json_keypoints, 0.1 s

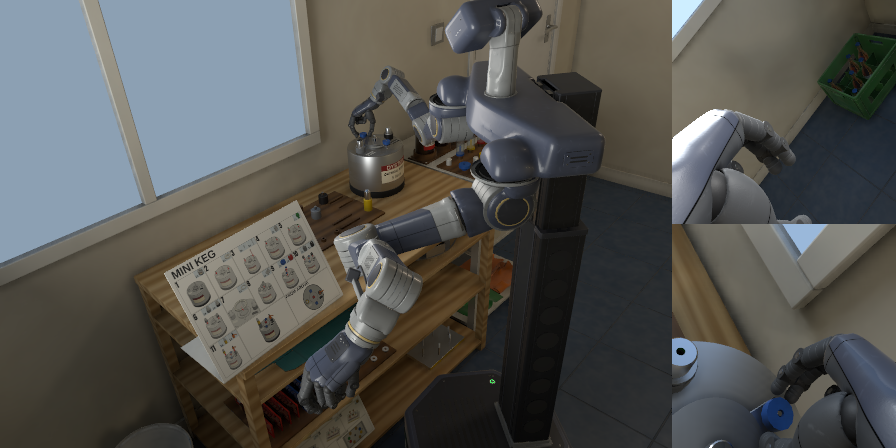R 286 -778 202, 0 0 -100, 96 -28 0, 33, tips 14 23 124, 24 70 125, 6 71 126, -10 41 66, -21 39 60. L 445 501 258, 0 0 -100, -95 -33 0, 45, tips 15 -17 124, 24 -76 126, 7 -77 125, -10 -40 66, -21 -39 60. Base. Camera 406 1125 979, 1 -85 -52, -100 4 -8
{"right": {"points": [285.5, -778.0, 322.5, 260.4, -770.8, 202.4, 311.0, -785.3, 202.5], "thumb": [14.4, 22.9, 124.1], "index": [23.6, 70.2, 125.3], "middle": [6.2, 71.1, 125.6], "ring": [-9.9, 40.6, 65.7], "little": [-21.4, 39.0, 59.7]}, "left": {"points": [444.8, 500.9, 377.8, 414.1, 490.4, 257.9, 475.1, 511.4, 257.8], "thumb": [15.0, -16.8, 124.1], "index": [23.8, -76.2, 125.5], "middle": [6.6, -76.6, 125.4], "ring": [-9.9, -40.4, 66.1], "little": [-21.0, -39.5, 59.6]}, "base": [0.0, 0.0, 0.000]}

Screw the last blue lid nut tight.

{"right": {"points": [286.2, -778.3, 322.3, 265.6, -771.8, 202.3, 307.1, -784.5, 202.3], "thumb": [15.4, 26.9, 124.1], "index": [23.6, 65.2, 125.3], "middle": [6.2, 65.1, 125.6], "ring": [-9.9, 40.6, 65.8], "little": [-20.9, 39.3, 59.1]}, "left": {"points": [444.8, 501.1, 377.8, 414.2, 490.6, 257.9, 475.1, 511.5, 257.7], "thumb": [15.1, -16.8, 124.1], "index": [23.8, -75.9, 125.5], "ring": [-10.0, -40.5, 65.3], "little": [-20.7, -39.5, 59.7]}}
